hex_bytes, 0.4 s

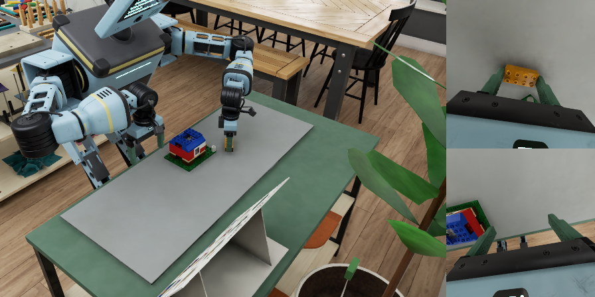R -216 788 1018, -1 100 0, -61 -1 -79, 110. L 60 908 1253, 0 100 1, -1 1 -100, 66. Base. Camera 938, 2 60 80, 100 -4 0

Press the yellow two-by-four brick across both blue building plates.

8008008008008008000007FB7FE78D80080080085E800800800
